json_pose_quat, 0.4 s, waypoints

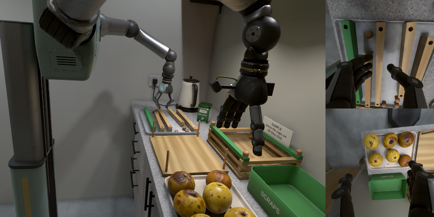R 506 -453 301, 0 0 -100, 0 100 0, 126, tips 0 -75 145, 23 74 147, 0 74 147, -23 74 147. L 506 460 82, -7 0 -100, 100 -2 -7, 34, tips 0 26 145, 23 -25 147, 0 -25 147, -23 -25 147. Base. Camera 198 -934 521, 21 93 -31, 98 -19 8
{"right": {"position": [0.506, -0.453, 0.301], "rotation": [0.001, 0.000, -1.000, 0.000], "gripper": 0.126, "thumb": [0.000, -0.075, 0.145], "index": [0.023, 0.074, 0.147], "middle": [0.000, 0.074, 0.147], "ring": [-0.023, 0.074, 0.147]}, "left": {"position": [0.506, 0.460, 0.082], "rotation": [0.024, -0.714, -0.699, 0.028], "gripper": 0.034, "thumb": [0.000, 0.026, 0.145], "index": [0.023, -0.025, 0.147], "middle": [0.000, -0.025, 0.147], "ring": [-0.023, -0.025, 0.147]}, "base": [0.000, 0.000, 0.000]}

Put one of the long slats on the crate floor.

{"left": {"position": [0.501, 0.473, 0.059], "rotation": [0.025, -0.701, -0.712, 0.026], "thumb": [0.000, 0.027, 0.145]}}
